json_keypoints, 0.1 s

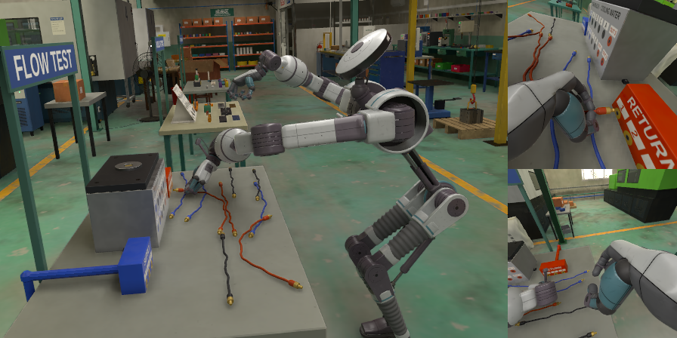R 635 -384 352, 25 50 -83, 89 -46 -1, 10, tips 24 37 133, 26 79 135, 8 54 93. L 902 -85 11, 68 -7 -73, 3 -99 12, 0, tips 25 -46 133, 29 -66 136, 9 -56 78. Base. Camera 756 1872 667, -7 -96 -28, -99 9 -5
{"right": {"points": [605.1, -443.5, 451.9, 621.7, -377.0, 352.3, 648.0, -390.5, 352.0], "thumb": [24.3, 36.8, 132.9], "index": [26.2, 79.1, 135.0], "middle": [8.4, 54.4, 93.3]}, "left": {"points": [820.7, -76.5, 98.8, 902.3, -94.5, 12.1, 901.7, -74.7, 9.7], "thumb": [25.2, -46.2, 133.4], "index": [28.8, -65.7, 136.3], "middle": [9.0, -56.1, 78.3]}, "base": [0.0, 0.0, 0.000]}

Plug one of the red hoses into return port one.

{"right": {"points": [605.2, -443.5, 451.8, 621.8, -377.0, 352.3, 648.0, -390.5, 352.0], "thumb": [24.3, 36.2, 133.0], "index": [26.0, 78.8, 135.6], "middle": [8.4, 54.5, 93.6]}, "left": {"points": [832.1, -83.1, 100.9, 907.9, -98.9, 8.6, 906.4, -79.1, 6.2], "thumb": [25.7, -54.2, 129.4], "index": [29.6, -57.0, 131.3], "middle": [9.0, -56.1, 77.6]}}
